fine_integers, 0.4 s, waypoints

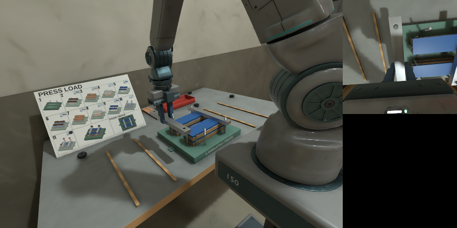R 167 -373 140, 0 1 -100, -100 -6 0, 26. Base. Camera 416 104 404, -45 -79 -42, -84 53 -10
16741,-37314,14046,-22806,21502,6,2555,0,0,0

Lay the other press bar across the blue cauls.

8877,-36732,13730,-22805,21525,51,1555,2,0,-1
